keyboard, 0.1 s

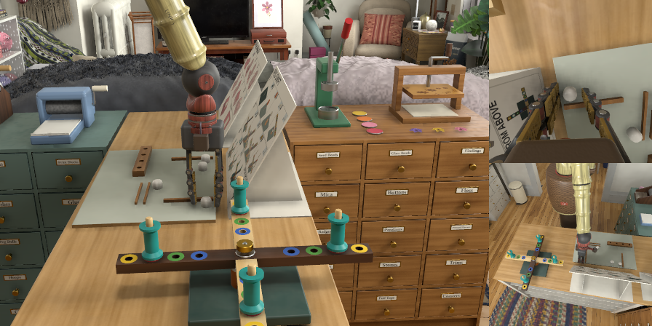R -99 536 1161, 0 100 0, -100 0 5, 42. Base. Camera 574, 0 37 93, 100 1 0

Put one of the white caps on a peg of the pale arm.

> f1 x29
